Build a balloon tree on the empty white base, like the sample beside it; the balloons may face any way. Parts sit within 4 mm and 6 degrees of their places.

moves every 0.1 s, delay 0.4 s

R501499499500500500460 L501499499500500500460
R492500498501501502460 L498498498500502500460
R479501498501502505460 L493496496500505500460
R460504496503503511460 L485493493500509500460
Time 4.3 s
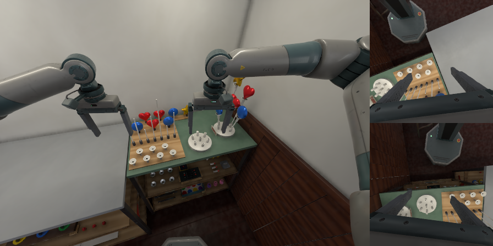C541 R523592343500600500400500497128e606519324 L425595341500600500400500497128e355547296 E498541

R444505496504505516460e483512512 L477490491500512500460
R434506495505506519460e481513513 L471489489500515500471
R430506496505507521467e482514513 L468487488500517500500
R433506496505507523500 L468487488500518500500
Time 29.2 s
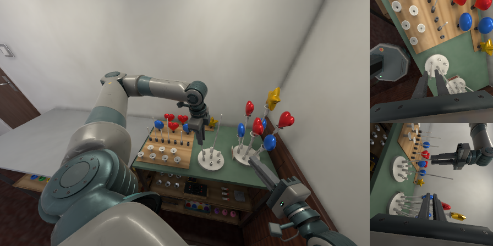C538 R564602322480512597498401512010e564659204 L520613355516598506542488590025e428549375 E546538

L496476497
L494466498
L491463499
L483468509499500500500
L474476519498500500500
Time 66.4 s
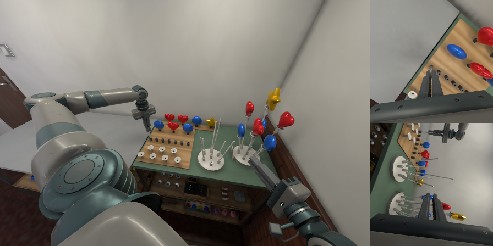C538 R565602322480512597498401512010e564659204 L439637403500600500582500557004e380557343 E546538

L520454489501500500500
L533453484
L544455480502500500500
L550457478
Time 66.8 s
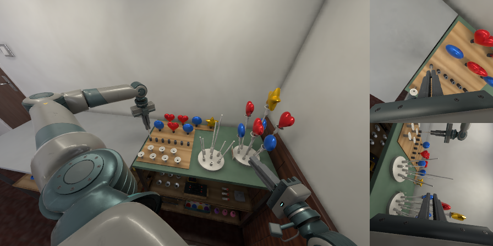C538 R565602322480512597498401512010e564659204 L439628403500600500582500557004e379556342 E546538

L554461476502500500500
L555464475502500499500
L557469474502500499500
L558472473502500499500
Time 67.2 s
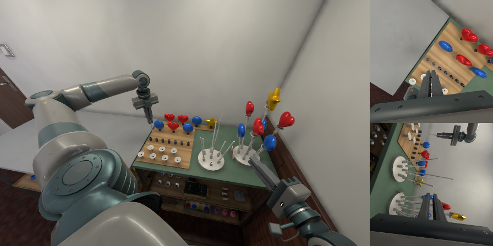C538 R565602322480512597498401512010e564659204 L451613398500600502582499557004e384555347 E546538

L560476472502500499500
L561479471503500499500e545486530
L562483469503500499500e548485530
L561487468503500499500e551482528
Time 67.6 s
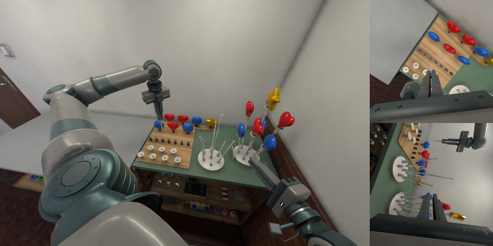C538 R565602322480512597498401512010e564659204 L469601390501600505582496557004e394552357 E546538

L561492466502500499500
L560498465502500499500
L559504464502500499500
L557510462503501499500
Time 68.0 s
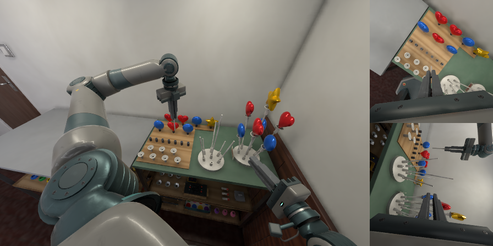C538 R565602322480512597498401512010e564659204 L490595380501600509582494557004e410548367 E546538

L554517460e560495517
L551524458502500499500e561498514
L545531458502500499500
L540537459502500499500
